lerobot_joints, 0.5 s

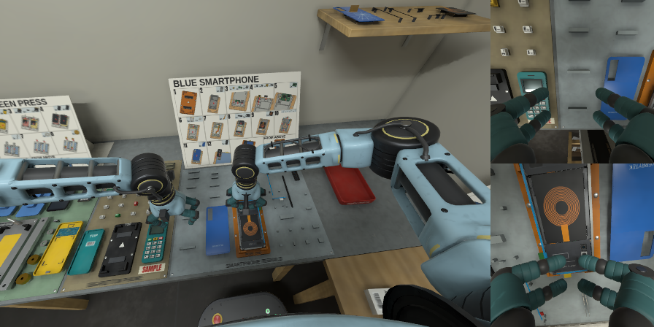R joints 84 25 -107 100 80 -72 -5, 420 -52 36, 0 -1 -100, 13 99 -1, 14, tips 18 -15 110, 19 15 109, -19 15 109, -19 -15 109. L joints 99 47 -119 122 -96 68 -16, 380 157 75, 0 0 -100, -1 -100 0, 60, tips 19 38 120, 19 -38 120, -19 -38 120, -19 38 120. Torso joints 688. Base. Head -8 50. Camera 131 -9 601, 64 -8 -77, -13 -99 0
{"right_j1.pos": 83.9, "right_j2.pos": 24.6, "right_j3.pos": -107.1, "right_j4.pos": 100.0, "right_j5.pos": 80.4, "right_j6.pos": -72.0, "right_j7.pos": -4.8, "right_grip.pos": 12, "right_thumb_x.pos": 18.4, "right_thumb_y.pos": -14.9, "right_thumb_z.pos": 109.6, "right_index_x.pos": 18.6, "right_index_y.pos": 15.0, "right_index_z.pos": 109.3, "right_middle_x.pos": -18.6, "right_middle_y.pos": 14.6, "right_middle_z.pos": 109.1, "right_ring_x.pos": -18.6, "right_ring_y.pos": -14.5, "right_ring_z.pos": 109.4, "left_j1.pos": 99.5, "left_j2.pos": 46.9, "left_j3.pos": -119.0, "left_j4.pos": 121.8, "left_j5.pos": -96.4, "left_j6.pos": 67.9, "left_j7.pos": -16.3, "left_grip.pos": 54, "left_thumb_x.pos": 18.6, "left_thumb_y.pos": 38.0, "left_thumb_z.pos": 120.4, "left_index_x.pos": 18.6, "left_index_y.pos": -38.3, "left_index_z.pos": 120.1, "left_middle_x.pos": -18.6, "left_middle_y.pos": -38.4, "left_middle_z.pos": 120.1, "left_ring_x.pos": -18.6, "left_ring_y.pos": 38.1, "left_ring_z.pos": 120.1, "t1.pos": 688.3, "forward.pos": 0.0, "left.pos": 0.0, "turn_left.pos": 0.0, "pan.pos": -7.5, "tilt.pos": 50.0}

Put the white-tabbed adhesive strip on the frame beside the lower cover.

{"right_j1.pos": 84.9, "right_j2.pos": 34.9, "right_j3.pos": -108.3, "right_j4.pos": 103.8, "right_j5.pos": 78.9, "right_j6.pos": -70.6, "right_j7.pos": -13.5, "right_grip.pos": 13, "right_thumb_x.pos": 18.3, "right_thumb_y.pos": -14.9, "right_thumb_z.pos": 110.0, "right_index_x.pos": 18.6, "right_index_y.pos": 15.4, "right_index_z.pos": 109.4, "right_middle_x.pos": -18.6, "right_middle_y.pos": 14.7, "right_middle_z.pos": 109.0, "right_ring_x.pos": -18.6, "right_ring_y.pos": -14.8, "right_ring_z.pos": 109.5, "left_j1.pos": 99.4, "left_j2.pos": 46.9, "left_j3.pos": -119.0, "left_j4.pos": 121.8, "left_j5.pos": -96.4, "left_j6.pos": 67.9, "left_j7.pos": -16.2, "left_grip.pos": 54, "left_thumb_x.pos": 18.6, "left_thumb_y.pos": 37.6, "left_thumb_z.pos": 119.9, "left_index_x.pos": 18.6, "left_index_y.pos": -38.4, "left_index_z.pos": 120.2, "left_middle_x.pos": -18.6, "left_middle_y.pos": -38.4, "left_middle_z.pos": 120.2, "left_ring_x.pos": -18.6, "left_ring_y.pos": 38.5, "left_ring_z.pos": 119.9, "t1.pos": 688.3, "forward.pos": 0.1, "left.pos": 0.0, "turn_left.pos": 0.0, "pan.pos": -7.5, "tilt.pos": 49.9}
